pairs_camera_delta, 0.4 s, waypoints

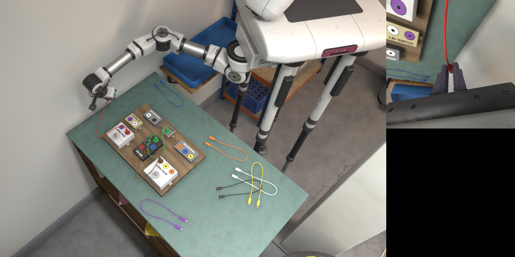R -405 -148 1540, 2 16 99, -99 -11 4, 11. Base. Camera 1385, 2 -54 -84

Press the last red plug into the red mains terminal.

position x=-30 y=+45 z=-73 rotation rx=-13.5 ry=-0.3 rz=+2.6 grip=-11 | base forward=+0 left=+0 turn_left=+0.0
